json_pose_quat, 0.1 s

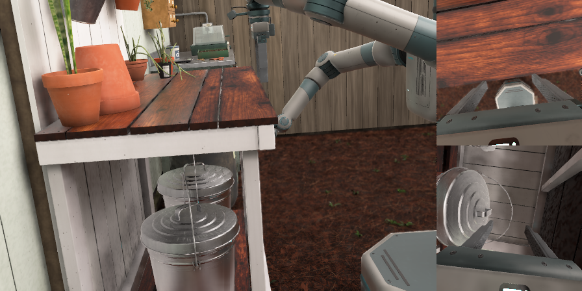R 761 -457 489, 98 17 -9, 9 1 100, 90. L 616 -4 788, 0 0 -100, 0 -100 0, 128. Camera 714 1503 976, 4 -96 -26, -100 -2 -8
{"right": {"position": [0.761, -0.457, 0.489], "rotation": [0.430, 0.478, 0.564, 0.517], "gripper": 0.090}, "left": {"position": [0.616, -0.004, 0.788], "rotation": [0.001, -1.000, 0.000, 0.001], "gripper": 0.128}}

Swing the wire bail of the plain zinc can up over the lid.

{"done": true}
